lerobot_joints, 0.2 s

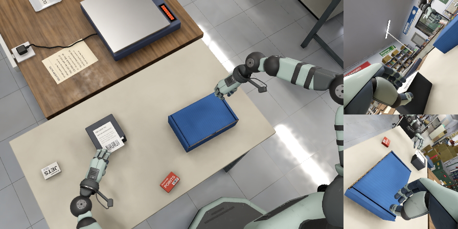R joints 124 18 29 79 4 -45 -84, 563 -106 143, -1 -10 -99, 12 99 -11, 13, tips 13 27 104, 18 52 105, 3 53 105, -10 54 102. L joints 87 69 44 67 -46 -39 -77, 557 402 86, 50 -45 -74, -55 49 -67, 24, tips 12 -21 104, 18 -58 106, 3 -58 106, -11 -58 102. Torso joints 745. Base. Camera 215 337 1210, 32 -19 -93, -45 -89 3
{"right_j1.pos": 124.1, "right_j2.pos": 17.5, "right_j3.pos": 29.5, "right_j4.pos": 78.5, "right_j5.pos": 4.4, "right_j6.pos": -45.2, "right_j7.pos": -84.1, "right_grip.pos": 16, "right_thumb_x.pos": 13.0, "right_thumb_y.pos": 26.5, "right_thumb_z.pos": 104.3, "right_index_x.pos": 17.8, "right_index_y.pos": 52.2, "right_index_z.pos": 105.2, "right_middle_x.pos": 3.5, "right_middle_y.pos": 52.5, "right_middle_z.pos": 105.0, "right_ring_x.pos": -10.4, "right_ring_y.pos": 53.5, "right_ring_z.pos": 102.4, "left_j1.pos": 87.1, "left_j2.pos": 69.4, "left_j3.pos": 44.0, "left_j4.pos": 66.6, "left_j5.pos": -45.7, "left_j6.pos": -38.6, "left_j7.pos": -77.4, "left_grip.pos": 30, "left_thumb_x.pos": 12.4, "left_thumb_y.pos": -21.1, "left_thumb_z.pos": 104.3, "left_index_x.pos": 17.5, "left_index_y.pos": -57.9, "left_index_z.pos": 105.7, "left_middle_x.pos": 3.3, "left_middle_y.pos": -58.1, "left_middle_z.pos": 105.6, "left_ring_x.pos": -10.7, "left_ring_y.pos": -58.0, "left_ring_z.pos": 102.3, "t1.pos": 745.2, "forward.pos": 0.0, "left.pos": 0.0, "turn_left.pos": 0.0}

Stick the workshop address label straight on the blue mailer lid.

{"right_j1.pos": 124.1, "right_j2.pos": 17.6, "right_j3.pos": 29.4, "right_j4.pos": 78.6, "right_j5.pos": 4.4, "right_j6.pos": -45.2, "right_j7.pos": -84.1, "right_grip.pos": 17, "right_thumb_x.pos": 13.0, "right_thumb_y.pos": 26.7, "right_thumb_z.pos": 104.5, "right_index_x.pos": 17.8, "right_index_y.pos": 52.3, "right_index_z.pos": 105.3, "right_middle_x.pos": 3.5, "right_middle_y.pos": 52.2, "right_middle_z.pos": 105.2, "right_ring_x.pos": -10.4, "right_ring_y.pos": 53.7, "right_ring_z.pos": 102.5, "left_j1.pos": 84.9, "left_j2.pos": 66.3, "left_j3.pos": 45.2, "left_j4.pos": 65.1, "left_j5.pos": -46.2, "left_j6.pos": -36.3, "left_j7.pos": -77.0, "left_grip.pos": 30, "left_thumb_x.pos": 12.6, "left_thumb_y.pos": -21.3, "left_thumb_z.pos": 104.5, "left_index_x.pos": 17.2, "left_index_y.pos": -57.7, "left_index_z.pos": 105.5, "left_middle_x.pos": 4.1, "left_middle_y.pos": -58.2, "left_middle_z.pos": 105.1, "left_ring_x.pos": -10.7, "left_ring_y.pos": -58.6, "left_ring_z.pos": 102.4, "t1.pos": 745.2, "forward.pos": 0.2, "left.pos": 0.0, "turn_left.pos": 0.0}
